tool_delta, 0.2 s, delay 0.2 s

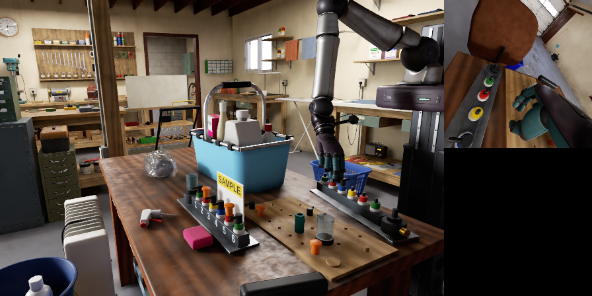R 346 311 904, 0 100 0, -2 0 -100, 26, tips 15 27 124, 24 67 125, 6 67 125, -10 41 66, -21 40 59. Base. Camera 435, -1 22 97, 100 3 0

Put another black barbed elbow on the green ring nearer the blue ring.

R449567507501500486501t500500500i500500500m500500500r500500500l500499501 B500500500
